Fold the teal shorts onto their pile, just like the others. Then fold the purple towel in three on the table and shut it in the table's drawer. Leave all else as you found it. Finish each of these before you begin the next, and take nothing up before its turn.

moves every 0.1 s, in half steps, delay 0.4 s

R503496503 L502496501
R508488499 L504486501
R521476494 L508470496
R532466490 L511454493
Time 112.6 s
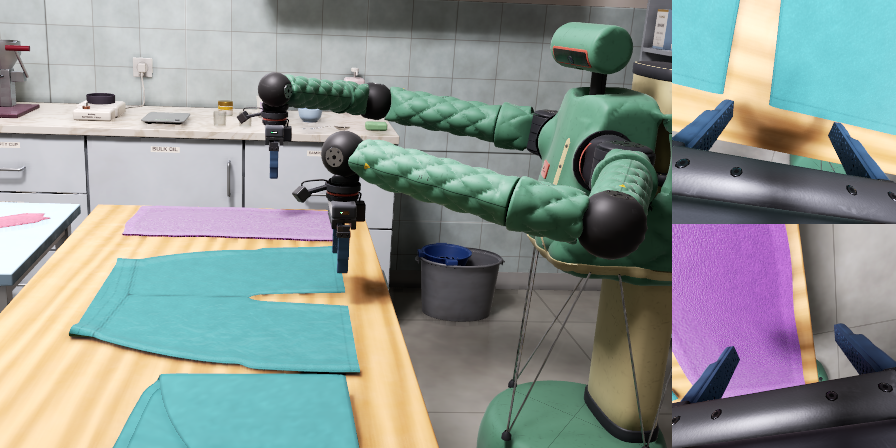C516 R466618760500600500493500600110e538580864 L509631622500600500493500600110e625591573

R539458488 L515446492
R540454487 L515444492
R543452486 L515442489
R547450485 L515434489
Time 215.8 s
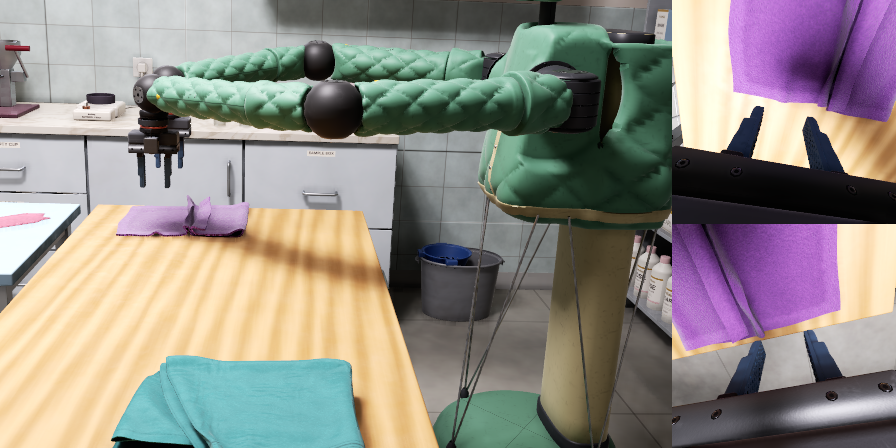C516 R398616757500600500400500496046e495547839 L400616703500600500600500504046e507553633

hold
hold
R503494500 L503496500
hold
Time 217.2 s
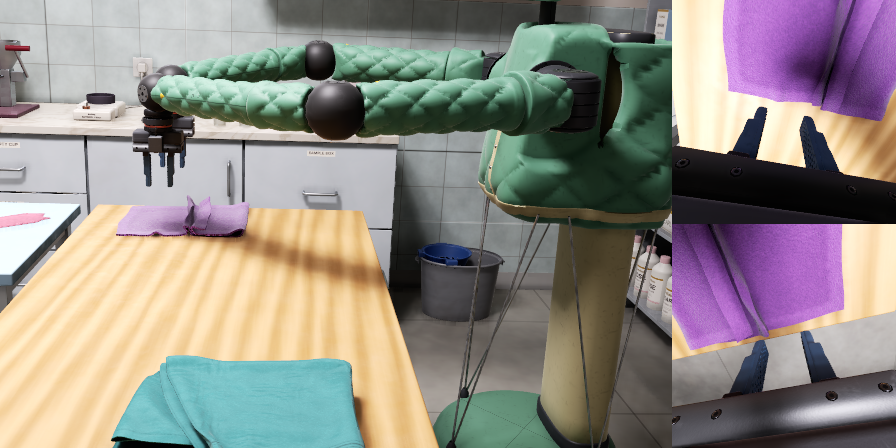C516 R402616757499600500400500496039e496548843 L404616704500600500600500504039e508555630

R568536500 L568534510
R565534500500500500496 L564534507500500500497
R562532500 L562532507
R558528499500500500496 L557528506501500498496
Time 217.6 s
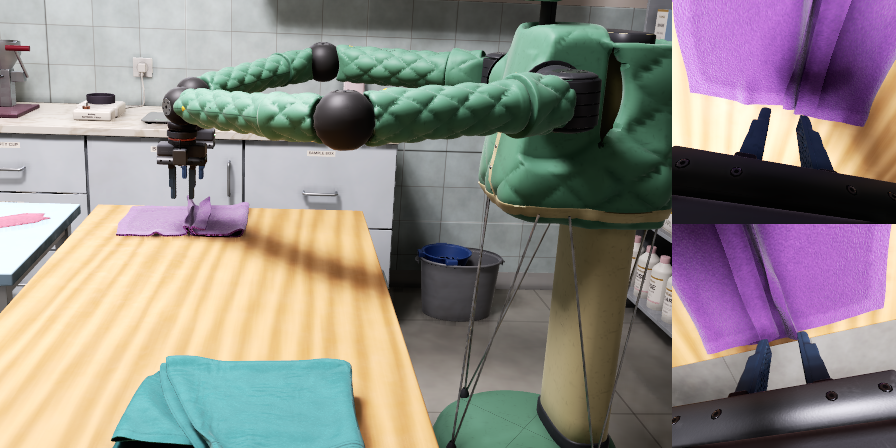C516 R415624757499600500400499496032e499550851 L418624706499600500600501504031e512558621

R548524499 L549522507
R540520499e501514498 L540520505e503512497
R527516499 L526518503e498512506
R513512500 L513514500
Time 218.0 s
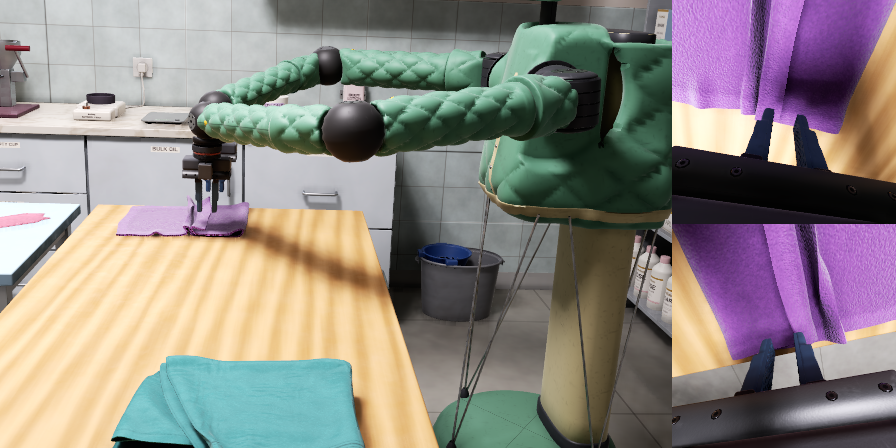C516 R429632757499600500400499496024e503554859 L432632708499600500600501504024e516562614

R507514501 L508514499
R507516501 L507516501
R510518501 L507518501
R510518501 L510518501
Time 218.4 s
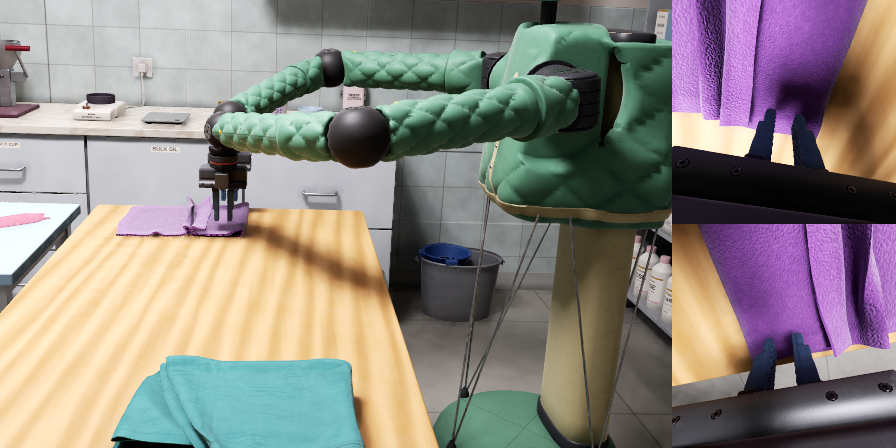C516 R438637757499600500400499496020e504556862 L440637709500600501600500504020e518564610

R507514501 L508514499
R506512500 L506510500
L506506500
R506502500
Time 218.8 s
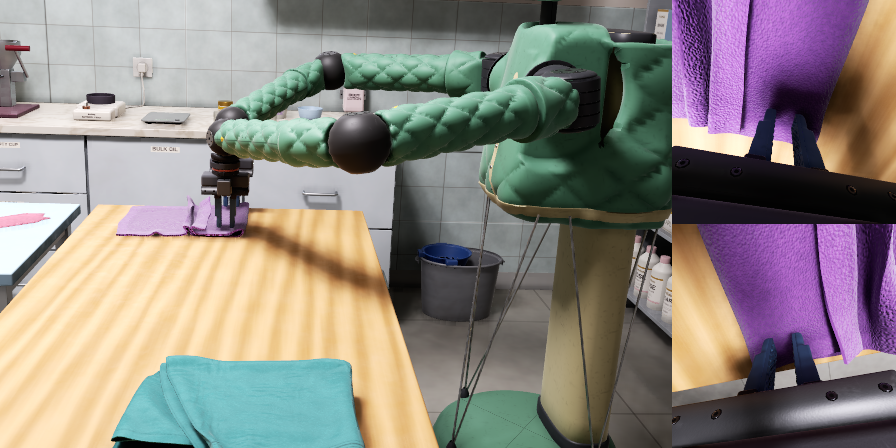C516 R439641757500600500400500496020e504558862 L441641709500600501600500504020e519566610

R508502499 L508504499
R513502500 L513504500
R517502501 L518504500
R520502501 L523504501
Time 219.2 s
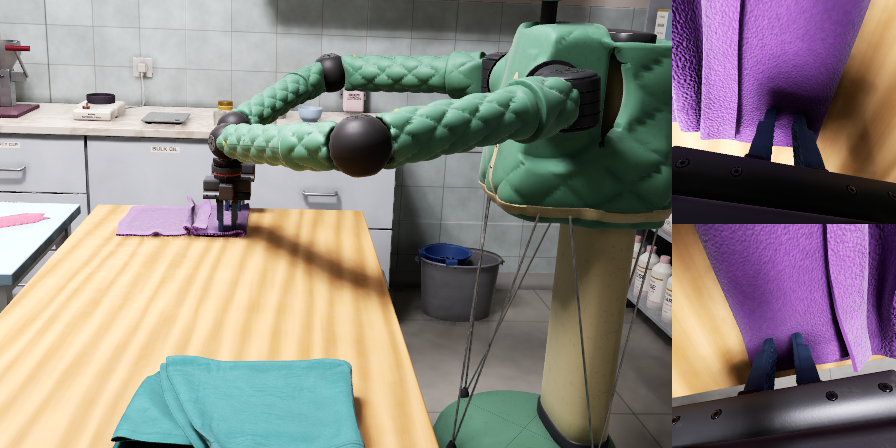C516 R440644757499600500400499496019e504559862 L442643709500600501600500504020e519568610

R523502501 L524504499498500499500
R526502501e498506496 L526504501
R526502501e498506496 L527504502
R527502499e498506496 L527504499
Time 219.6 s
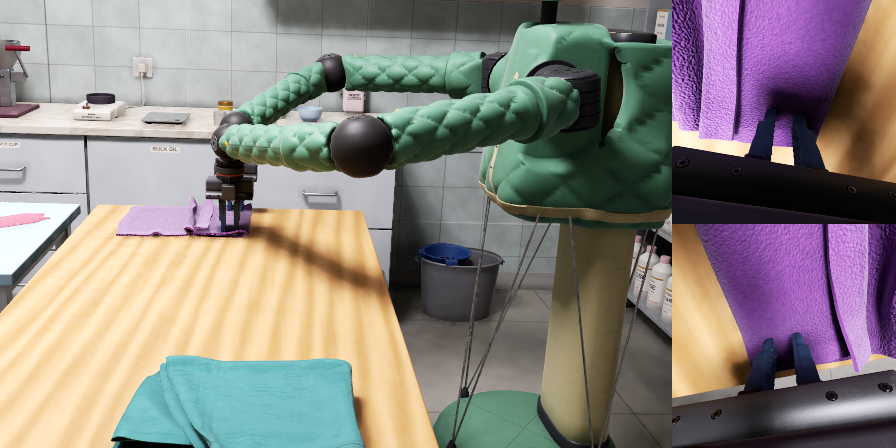C516 R442644757499600500400499496019e505559863 L444643709500600501600500504020e520568609

R527502502 L527504499
R527502502 L528504500
R526502501 L528504500
R526502501 L527504499
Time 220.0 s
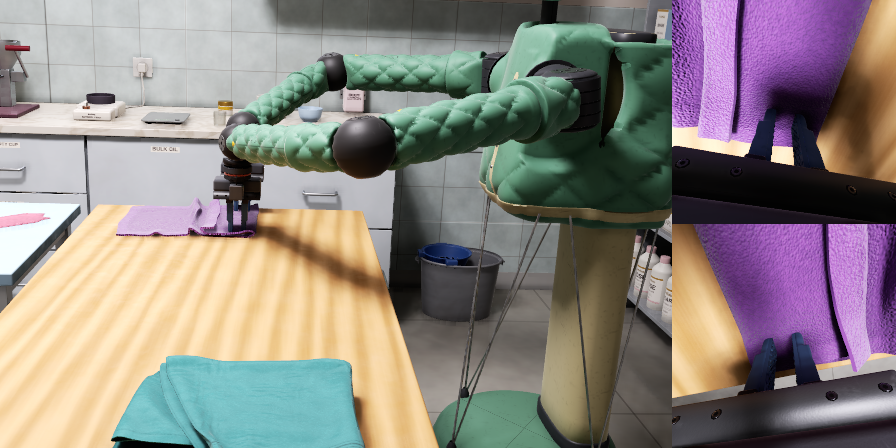C516 R446644757499600500400499496019e506559865 L448643710500600500600500504020e521568607

R524502499 L524504499e500504500
R523502501 L523504501
R520502501 L520504498
R517502499 L517502499
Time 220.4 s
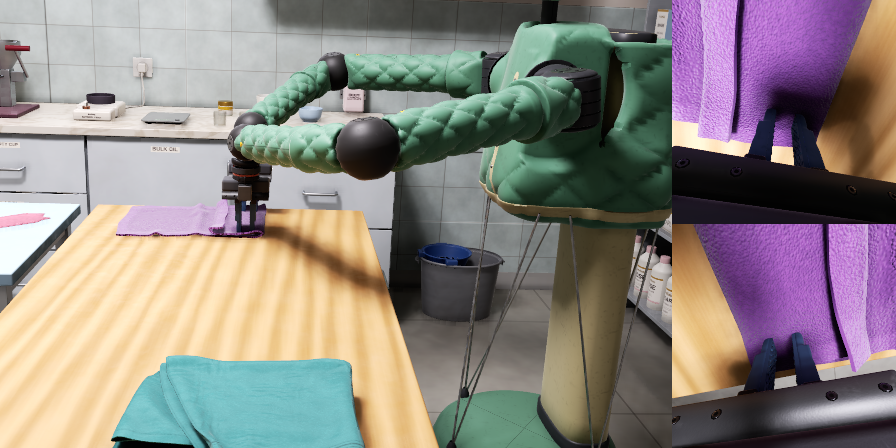C516 R451644757499600500400499496019e507559867 L454643710500600500600500504020e522568605

R511496499 L511498499
R506490500 L507492501
R503486500 L506488500
R503484500e493492489 L503486500
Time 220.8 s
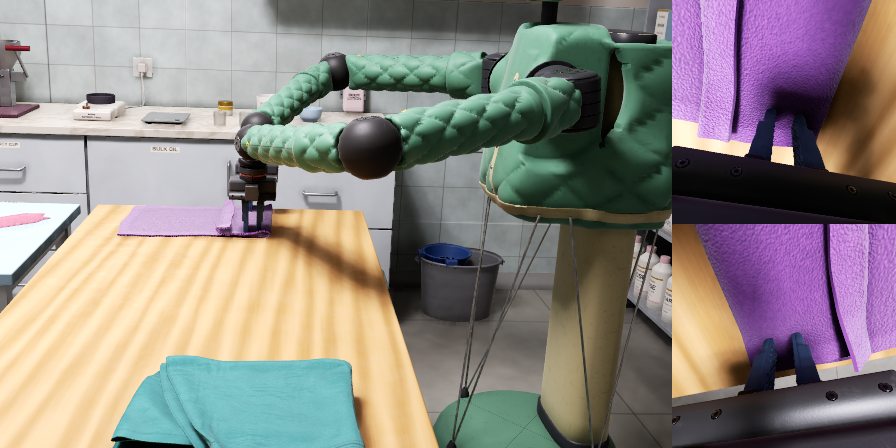C516 R455644758499600500400499496019e508559869 L457643710500600500600500504020e523567604

R503488500e493494489 L503488500
Re495506491
hold
hold
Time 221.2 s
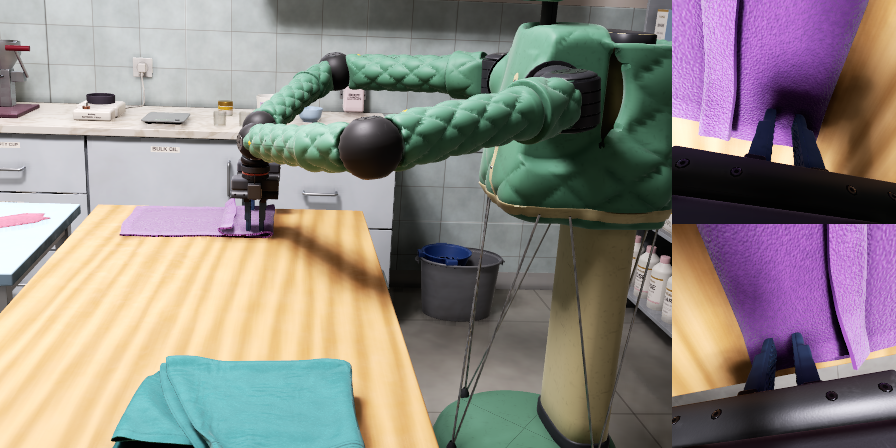C516 R456642758500600500400500496020e508559870 L459642710500600500600500504020e523567603

hold
hold
R496496499 L496496499
R491496498 L490498499
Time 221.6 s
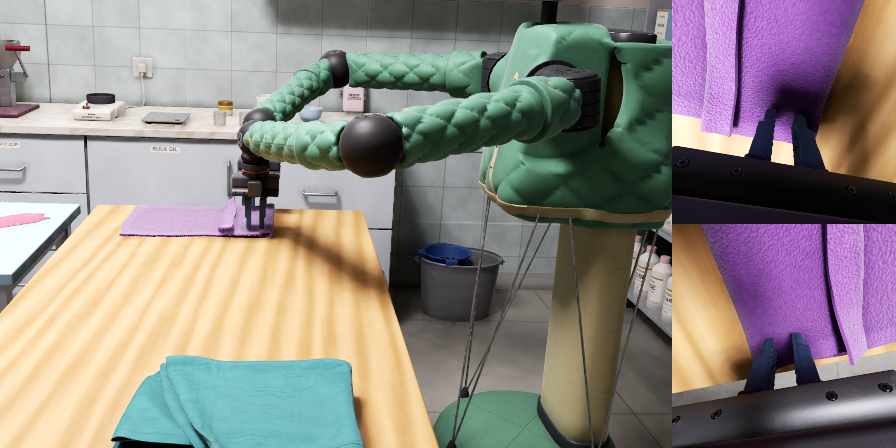C516 R456641758500600500400500496020e508557870 L459641710500600500600500504020e523566603

R487498500 L487498500
R484498500 L487498500
R484498500 L484498500
R483498499 L481498497
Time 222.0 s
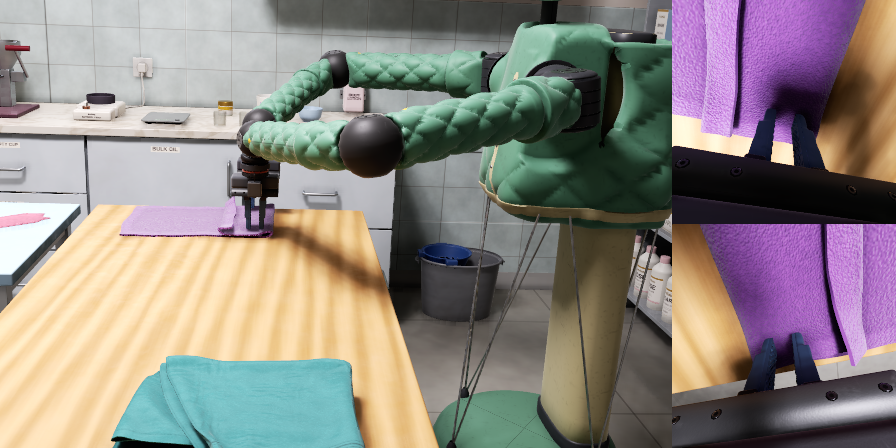C516 R456641758500600500400500496020e508557869 L458641710500600500600500504020e523566603

R480498499 L481496497
R480498499 L480496499
R480498499 L477498499
R477498499 L477498499
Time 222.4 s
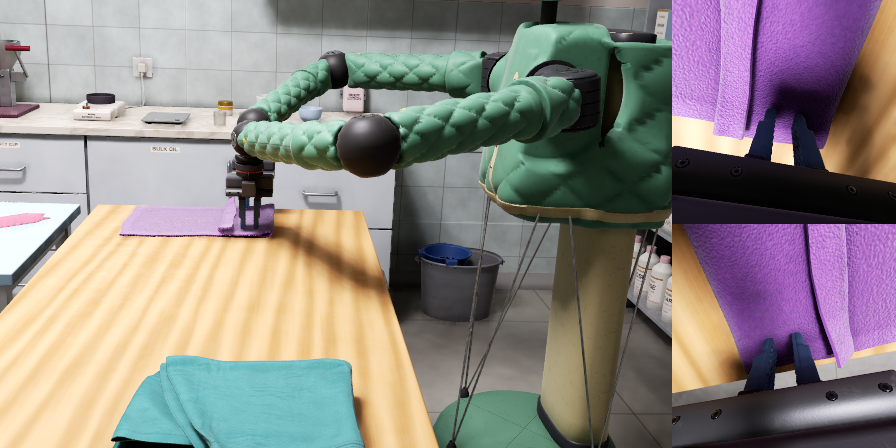C516 R452641758500600500400500496020e507558868 L455641710500600500600500504020e522566605

R477498499 L477498499
R477496499e488506477 L477496499
R479496498e488504477 L477498499
R477496496e488506477 L477498499e488500521
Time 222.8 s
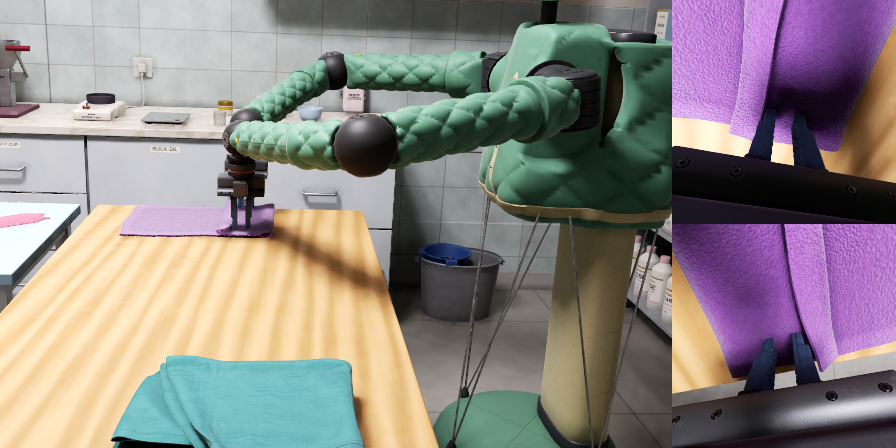C516 R448641757500600500400500496020e506558866 L450641710500600500600500504020e521567607

R477498499e488510477 L479498498e488500521
R479498500e490510478 L479494498
R480498499 L482498500
R481496497 L482496500
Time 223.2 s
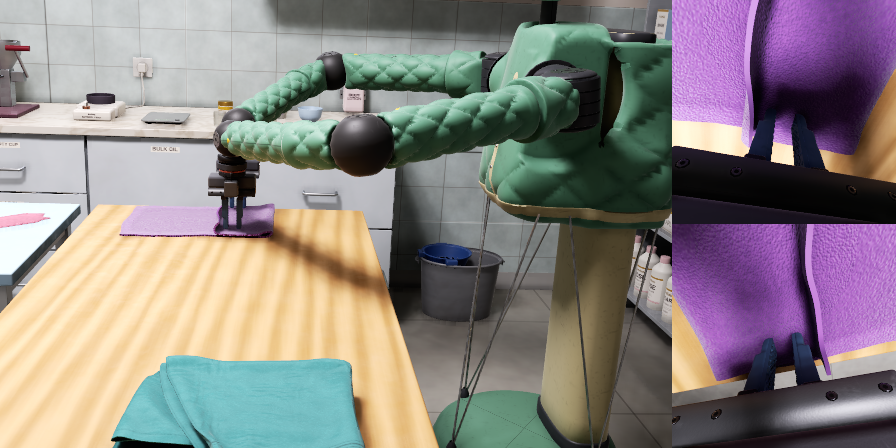C516 R442641757500600500400500496020e505558864 L444641709500600500600500504020e520567609

R483496499 L483498499
R486498498 L483496499
R487498500 L487496500
R490498499 L490498499
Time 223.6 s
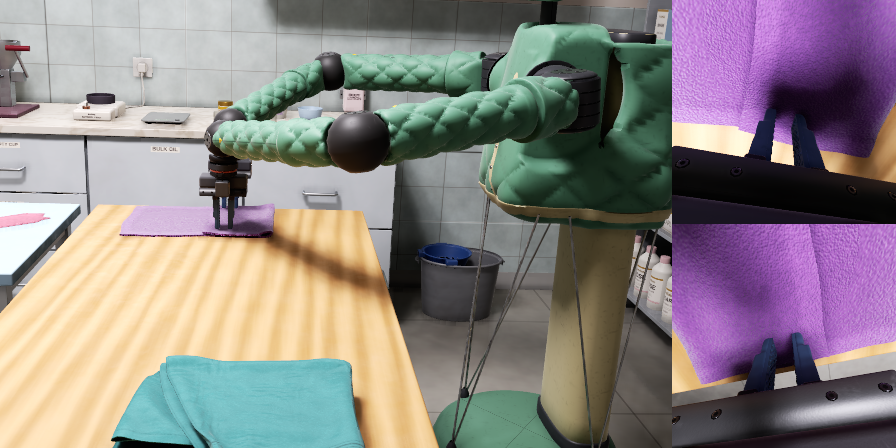C516 R437642757500600500400500496020e504558861 L439642709500600500600500504020e518566612

R496500499 L496502499
R500506500 L500506500
R500508500 L502508501
R500508500 L503508500
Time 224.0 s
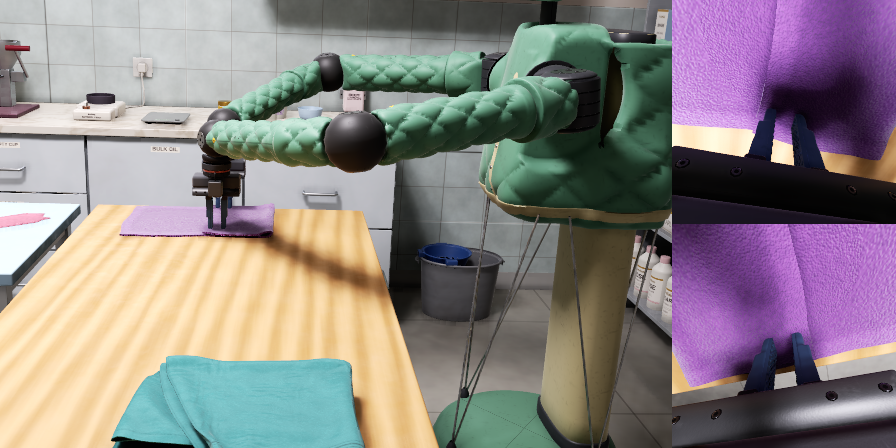C516 R433642757500600500400500496020e503559859 L435642709500600500600500504020e517566614

hold
L503504500
hold
R502500501500500500503 L502502501500500500503
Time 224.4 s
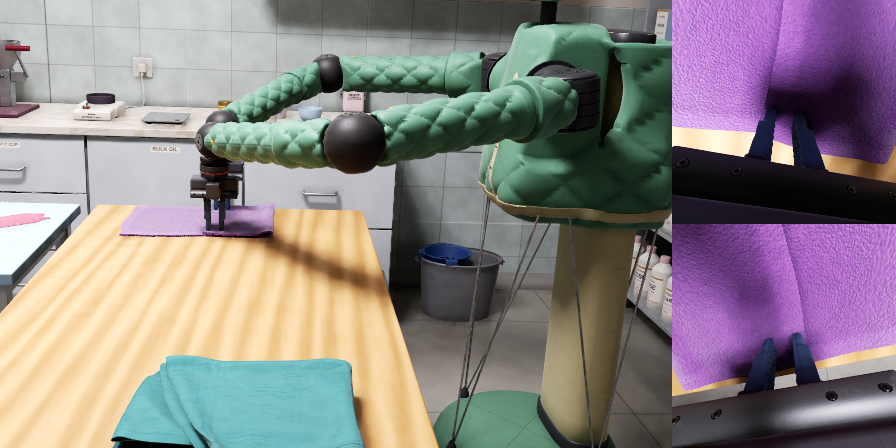C516 R432643757500600500400500496019e503559859 L434643709500600500600500504020e516567614

R500492500 L500492500
R496482499500500500505 L496482499500500500504
R493470499 L493472499
R493464499500500500503e491488482 L494464500500500500503
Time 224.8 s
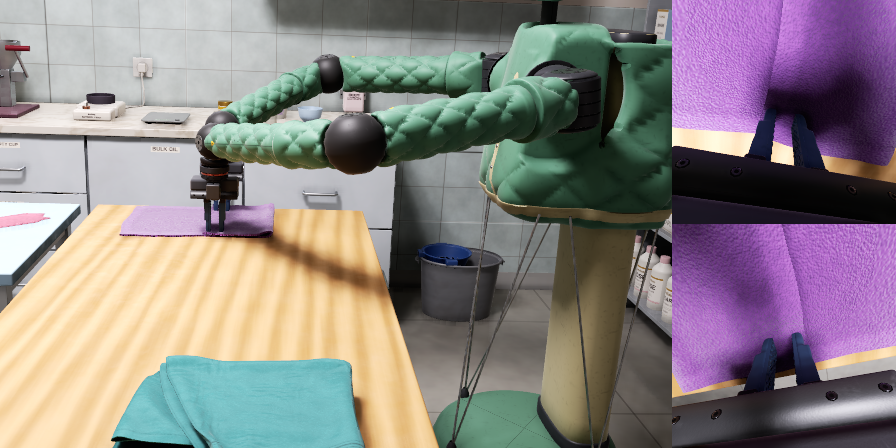C516 R432644757500600500400500496019e503560859 L435643709500600500600500504020e516567614

R496464499 L496466499
R496468499 L494470498
R482474500 L483476496
R464474499 L465474494
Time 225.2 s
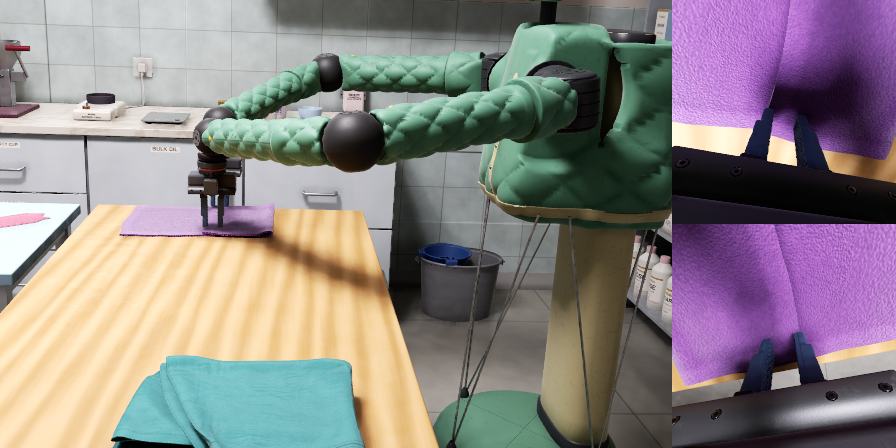C516 R431640757500600500400500496028e503559858 L433640709500600500600500504028e516566615

R454472498 L454472493
R446468499500500500503 L447466489502500501503
R439462501e479492451 L442462491e475488545
R438458500 L439460488
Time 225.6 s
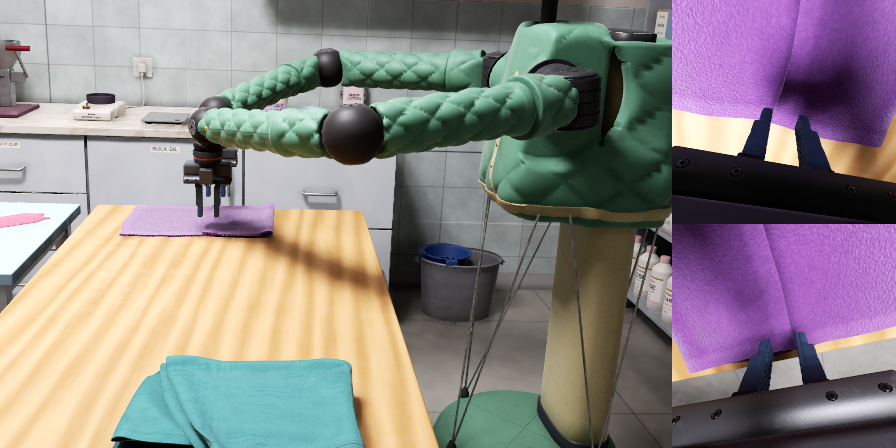C516 R427634757500600500400500496027e502555858 L430634709500600500600500504028e515563615

R435456500 L437456488
R438458500 L438456490499500502504
R440464499 L441464489
R443466499e480502434 L445466491500500500505e476496566
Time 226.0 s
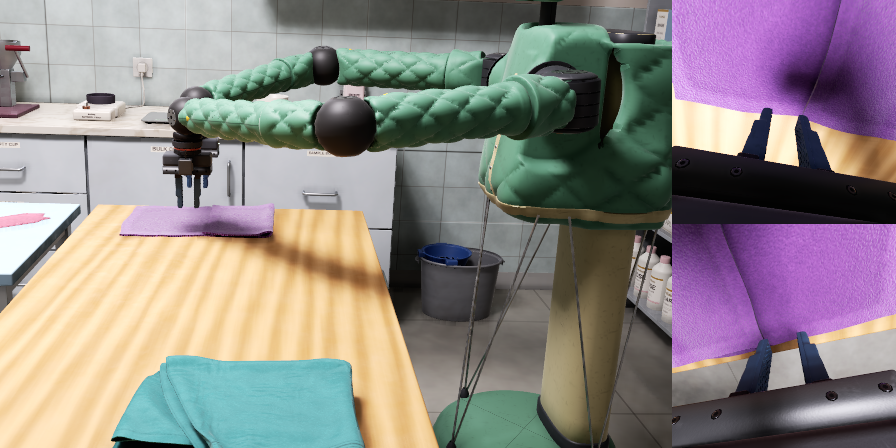C516 R414627757500600500400500496030e499553851 L417628707500600501600500504028e512560621

R452470501502500501503e482500435 L454470493e476496566
R464474499e483500439 L464474493e478498560
R482486500e487510453 L481486497
R494490500
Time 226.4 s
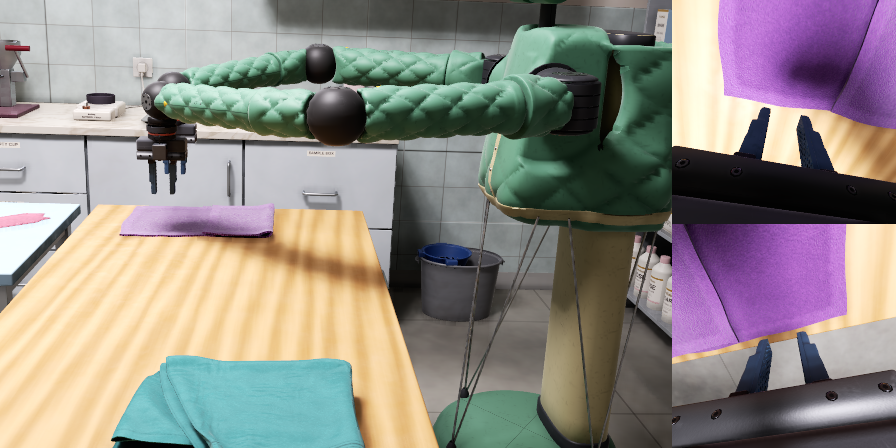C516 R400619757501600500400501496030e496551842 L403619704500600500600500504033e508557630

L503494500
hold
hold
hold
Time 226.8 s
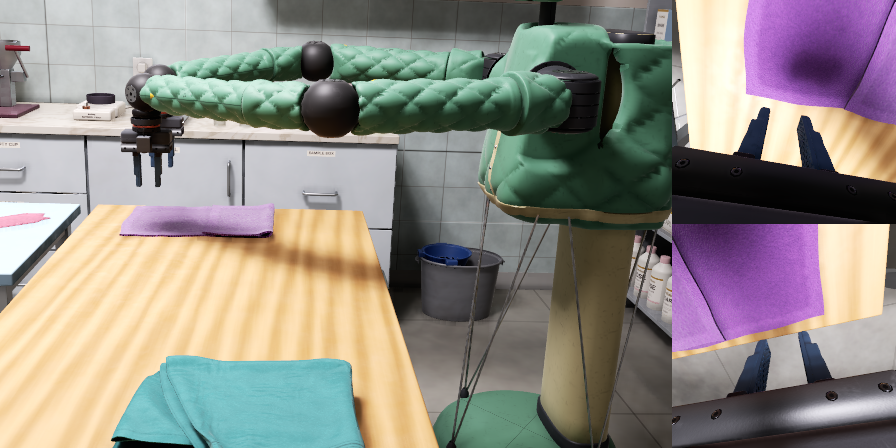C516 R393615757501600500400501496033e494548835 L396615703501600500600499504033e506554637

R493516499 L493518499
R483536499 L484538497500498500503
R474554497500498500500 L477554496
R471562497500498500503 L473560495
R471564497499498502500 L473564495499498502500
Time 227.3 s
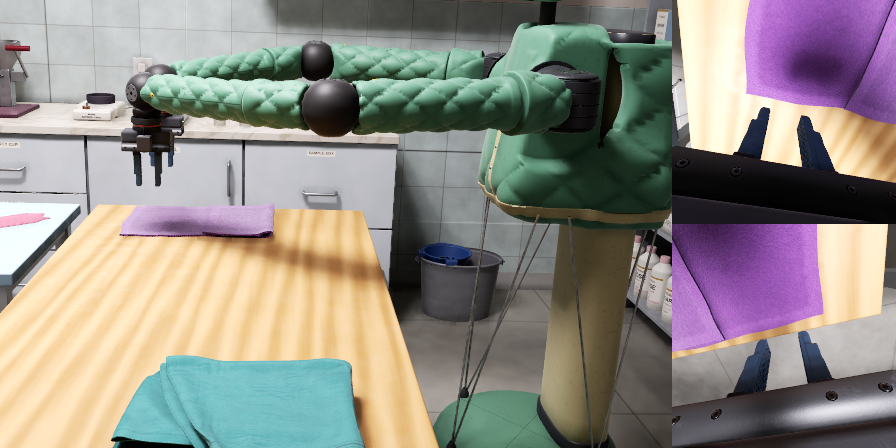C516 R393615757500600500400500496033e494548835 L396615703500600500600500504033e506554637

R474560497499498502504e489550423 L476560498e482542577
R477552499502498501500 L479552498499498502500e488538579
R483540499502498501500 L483540499e487534578
R490526499 L494528498502498501500
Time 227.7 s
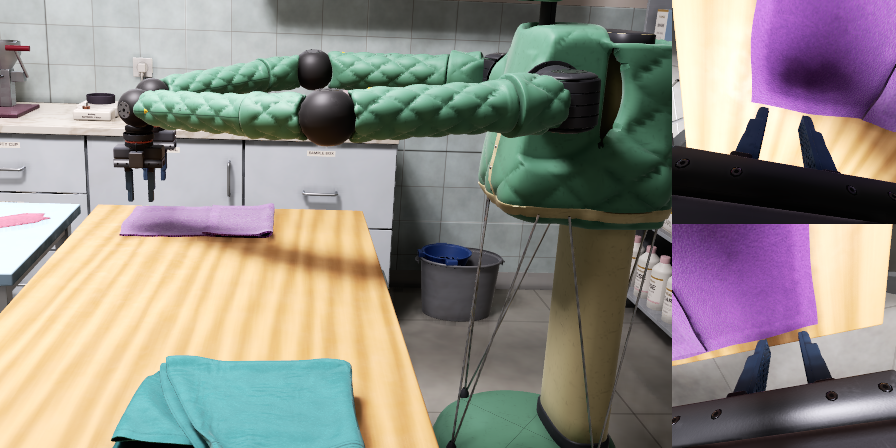C516 R387626756501600500400501495033e492555828 L391627702501600500600499505036e504560643

R498516499 L500514500
R503510500 L503508497
R504510501 L503510500
R503510500 L503510500
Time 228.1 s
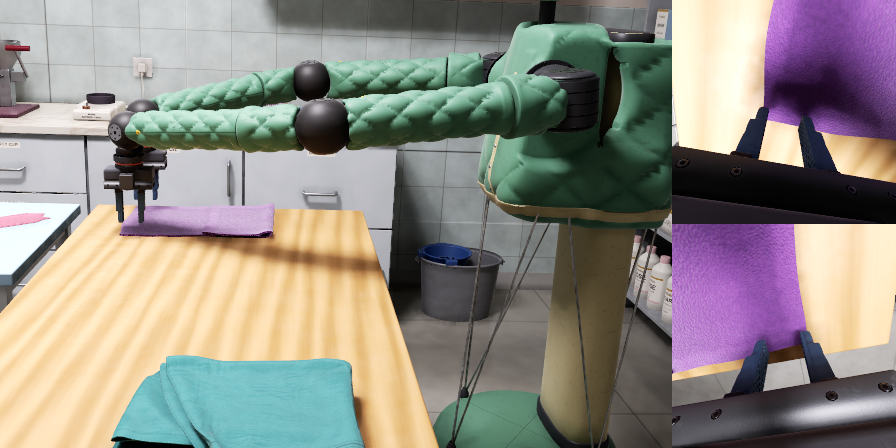C516 R382639756500600500400501493037e491562820 L385639702500600500600500506036e502566651

R503508500 L503508500
L503504500
R503498500
hold
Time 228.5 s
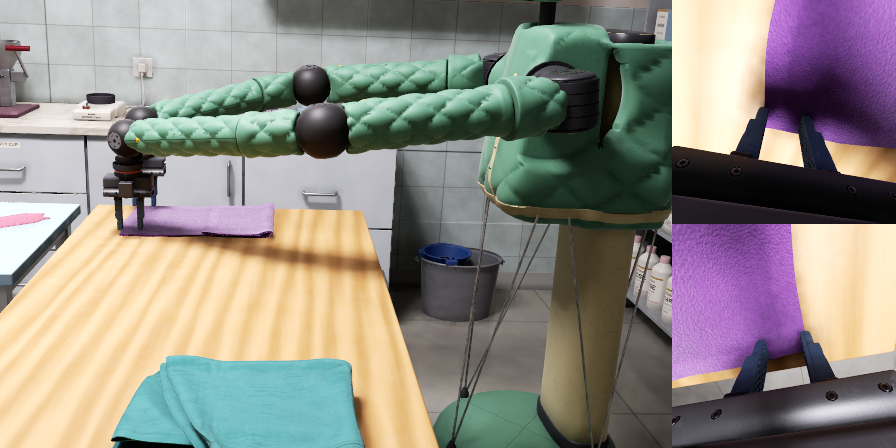C516 R381643756500600500400500493037e491564818 L385642702500600500600500507036e502568652

hold
hold
R503498500 L504500498
R503502500 L504502498
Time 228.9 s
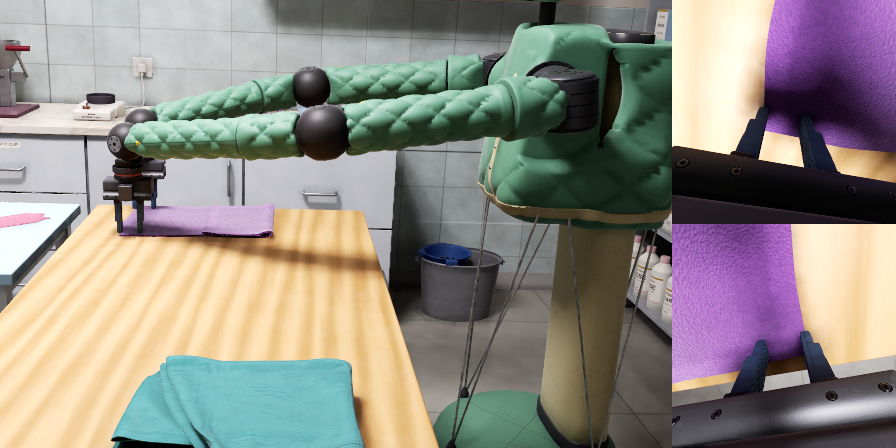C516 R381644756500600500400500493037e491565818 L385644702500600500600500507036e502569653

R503504500 L504504498
L503506500
R504502501500500500496 L504504501498500499497
L506504500
R507502501500500500495 L507504501500500500494
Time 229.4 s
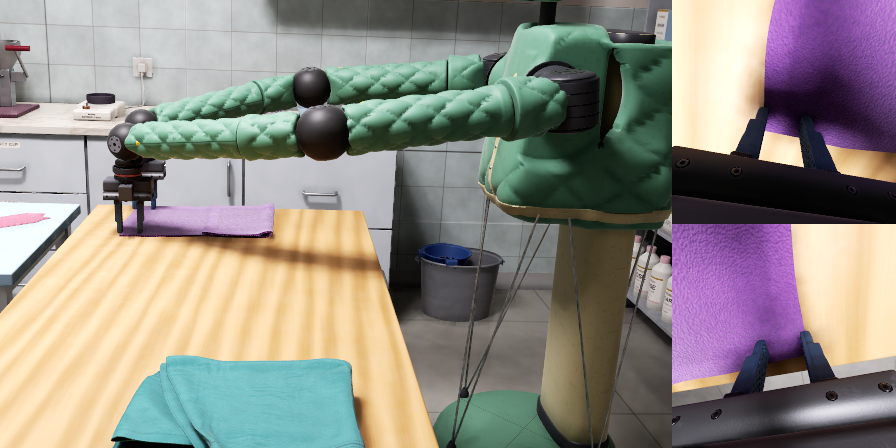C516 R381644756500600500400500493037e491565817 L385644702500600500600500507036e502569653

L508504499
R507502501500500500495 L510504501500500500495
R510502501 L510504501
R510502501500500500495 L508504499500500500495
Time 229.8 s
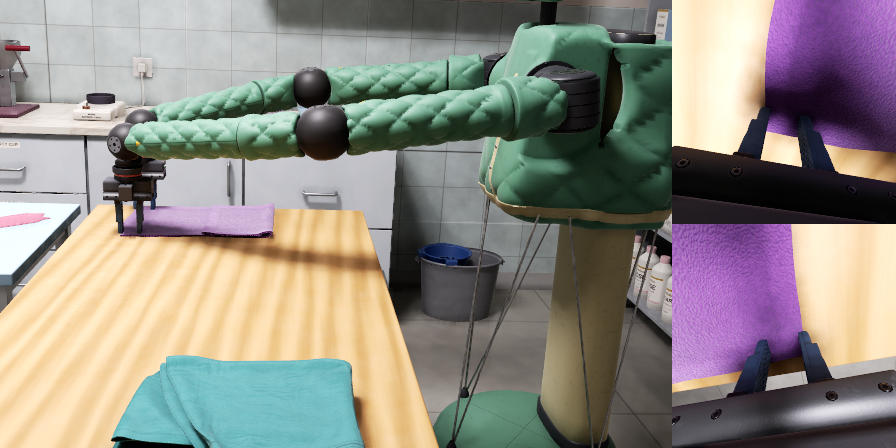C516 R381644756500600500400500493029e491566817 L385644702500600500600500507029e502569654

L510504501
R507502501500500500495 L510504501500500500495
R510502501 L510504498
R510502501500500500492 L510504498500500500492
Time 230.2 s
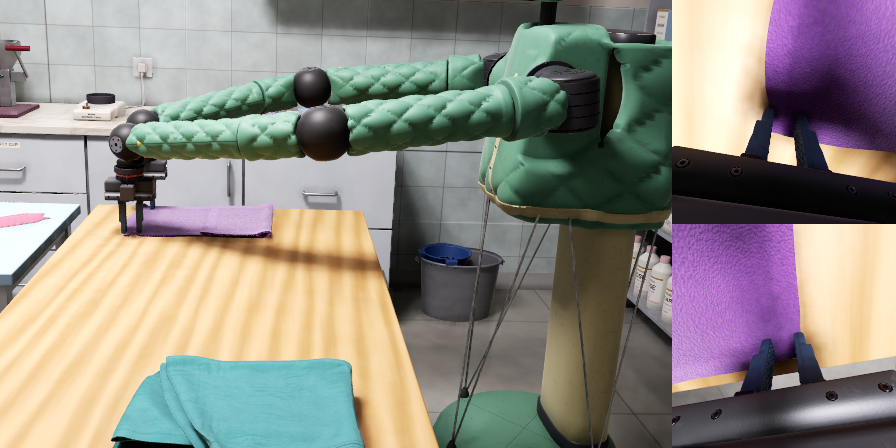C516 R382644756500600500400500493020e491566819 L386644702500600500600500507020e502569652

R513502500500500500492 L513504500500500500492
R514504502500500500495 L516506500500500500495
R512502502500500500495 L513504500500500500495
hold
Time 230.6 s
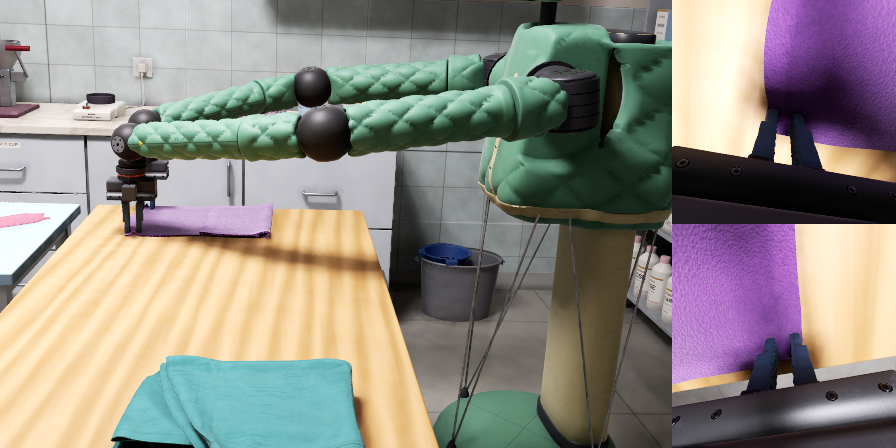C516 R383644756500600500400500493010e492565820 L387644702500600500600500507011e503569651

hold
hold
R504502501501500498490
hold
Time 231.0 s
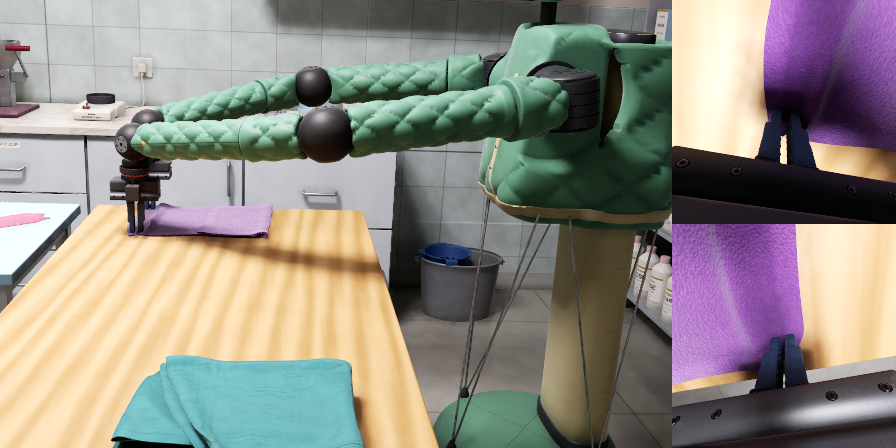C516 R385644756500600500400500493005e492565823 L389644702499600500600501507008e503569648

hold
R507498501 L510500498
R512492502 L514494499
R516486503 L517488499
R519482503e499498489 L518482500
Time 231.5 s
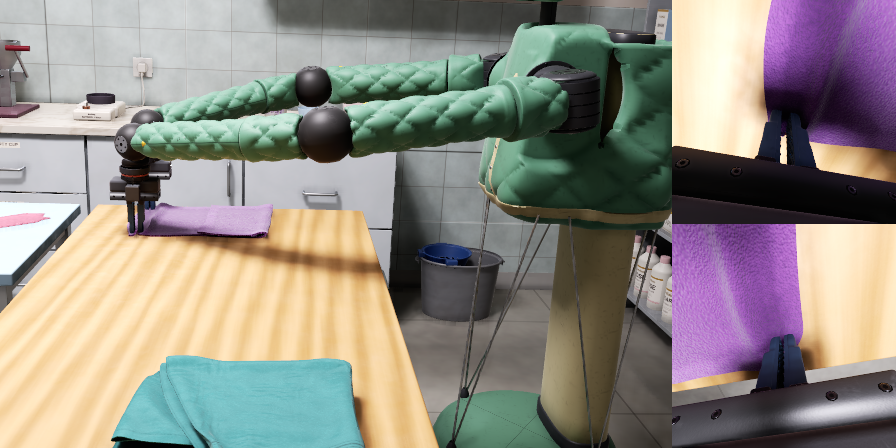C516 R385644756500600500400500493003e492565822 L389644702499600500600501507008e503569648

R520478501 L518478500
R519476503 L518478500
R517482501 L517482499
R513486500 L511484499
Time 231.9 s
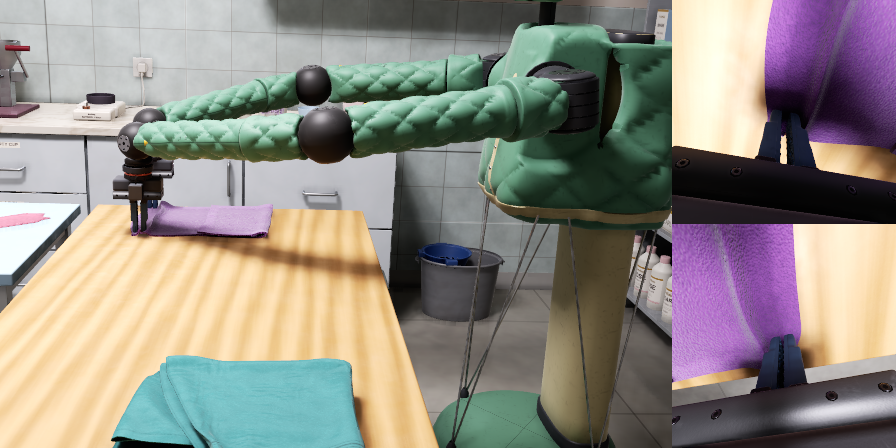C516 R387643756501600500400501493003e492565825 L391643702500600500600500507008e504569645

hold
L504496498
hold
hold
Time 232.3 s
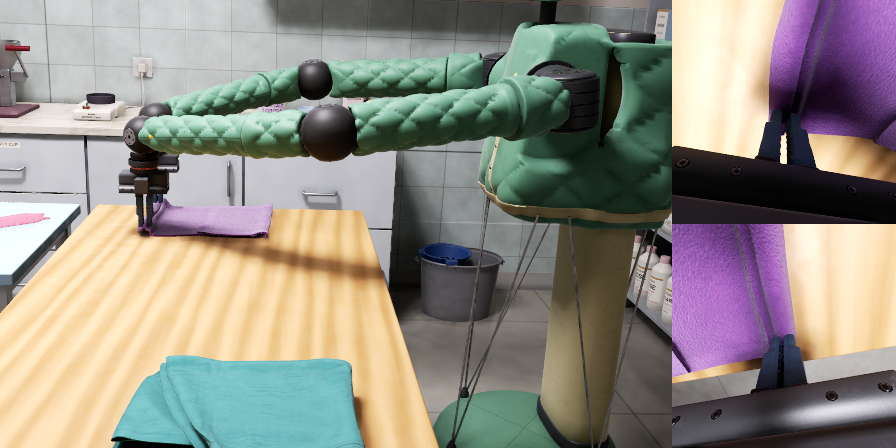C516 R390639756500600500400500493003e493561829 L394639703500600500600500507008e505567641

R512486502 L511486499
R521476502 L521478500
R527470502 L528470500
R530468502 L530468502e500494500
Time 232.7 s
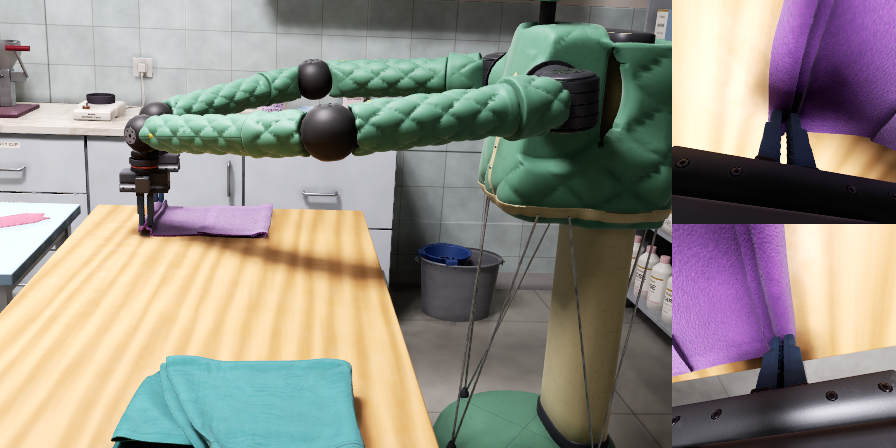C516 R391639756501600500400501493003e493561830 L394639703500600500600500507008e505566640

R534466503 L533466501e500490497
R536464504 L536464501e504494493
R539462504 L538460501e503494490
R539456504 L540458499e505492488
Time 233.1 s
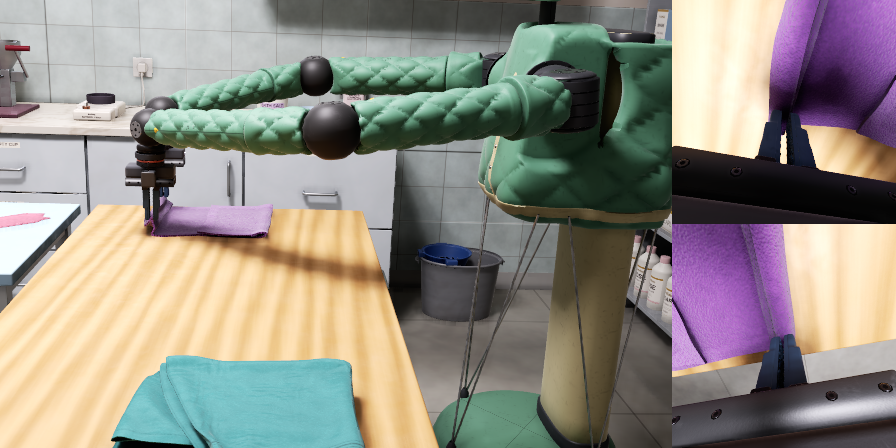C516 R395635757500600500400500493003e494559834 L398635703499600500600501507008e506565636

R543458502 L543458502e505494488
R540456502 L541458501e501490493
R541460504 L541460501e502490491
R540456505e504486511 L541456501
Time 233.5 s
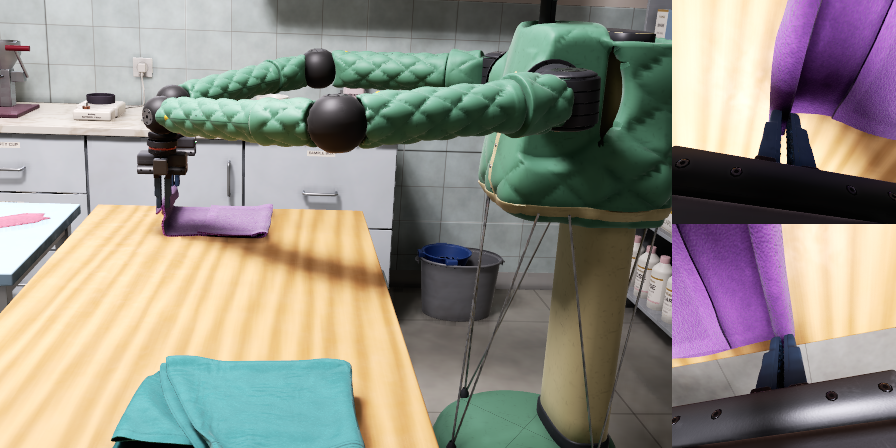C516 R402627757500600500400500493003e496554842 L406627703499600500600501507008e509560629

R539460504 L540458502e502496494
R537456502 L537456502e501496496
R537470502 L537472500
R530468502 L531466500
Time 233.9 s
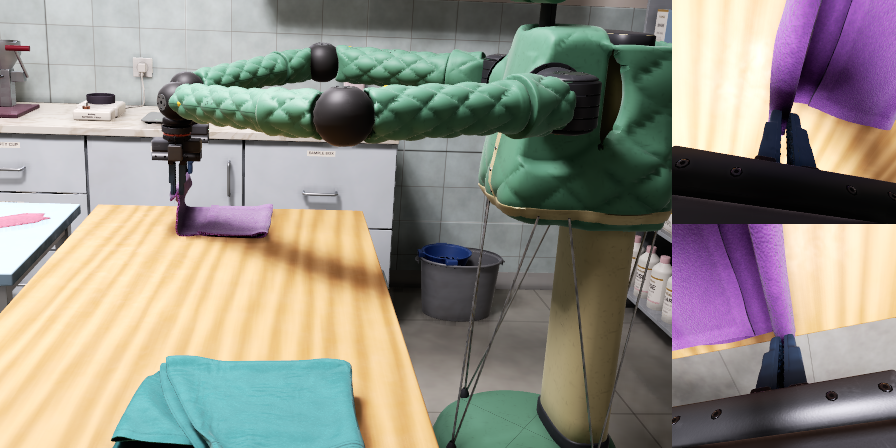C516 R411619758500600500400500493003e498550849 L414619704499600500600501507008e512556622

R526470503 L528470500
R524476502 L524476499
R520490501502500501500 L521490500
R520504501e497506495 L520504501
